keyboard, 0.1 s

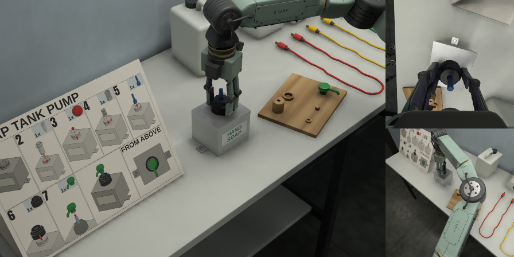R 54 879 1096, 0 100 0, -83 0 56, 49. Camera 1001, -1 66 75, 100 2 0

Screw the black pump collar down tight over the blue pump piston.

> d1 e2 x10
